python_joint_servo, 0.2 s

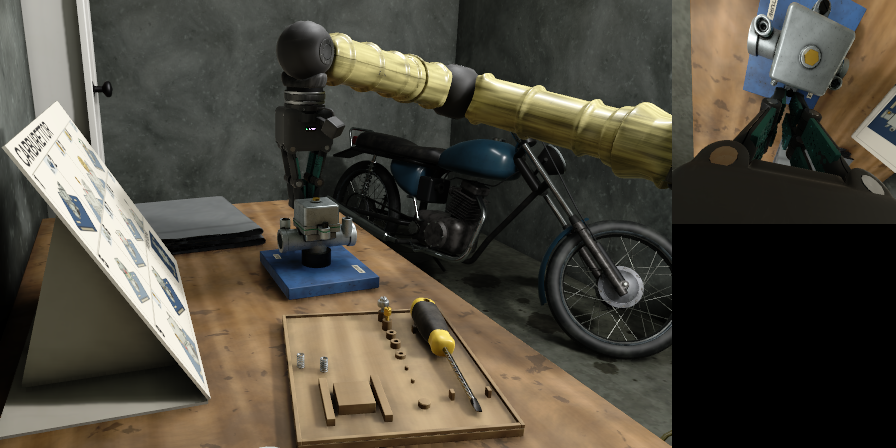R joints 104 54 90 104 100 99 -59, 724 -282 927, 2 0 -100, 94 33 1, 8. Torso joints 448. Camera 746 655 1164, -8 -96 -28, -100 8 1
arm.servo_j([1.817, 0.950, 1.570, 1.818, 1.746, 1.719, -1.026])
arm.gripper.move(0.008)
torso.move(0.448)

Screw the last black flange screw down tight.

arm.servo_j([1.823, 0.961, 1.567, 1.837, 1.759, 1.726, -0.610])
arm.gripper.move(0.000)
